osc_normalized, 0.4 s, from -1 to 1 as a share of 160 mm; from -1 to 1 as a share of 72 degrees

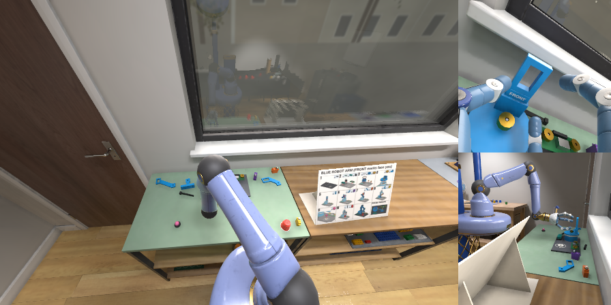R 622 189 944, 99 -7 -10, -6 -100 3, 65, tips 0 -40 147, 36 21 147, -35 21 147. Base. Camera 24 144 1623, 75 -6 -66, -8 -100 0

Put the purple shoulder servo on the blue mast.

[-0.027, 0.005, 0.025, 0.000, 0.000, 0.000, 0.12, 0.000, 0.021, 0.000, -0.013, -0.013, 0.001, 0.016, -0.009, 0.000, 0.000, 0.000, 0.000]
